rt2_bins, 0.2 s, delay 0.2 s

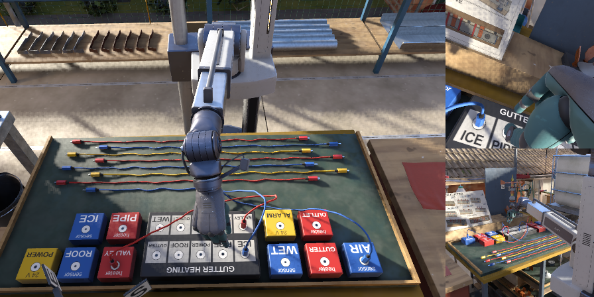R 815 -37 134, 9 26 -96, 98 -19 4, 3, tips 17 32 121, 16 67 123, 7 34 73, -8 29 68, -17 30 60. Base. Camera 1139 -64 849, -64 4 -77, 6 100 0

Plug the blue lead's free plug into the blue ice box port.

0 108 93 141 102 134 131 238 128 128 128 128 128 128 128 129 129 128 129 131 128 128 128 128 128 128
